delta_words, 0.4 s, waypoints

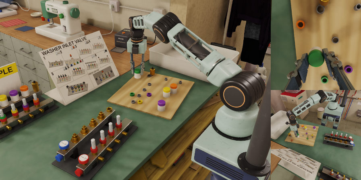R 5 662 1305, 1 100 6, 97 0 -25, 37. Base. Camera 765, -1 52 86, 100 1 0

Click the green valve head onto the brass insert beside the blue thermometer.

R left 60 up 29 near 128 tipaway 0 close 37
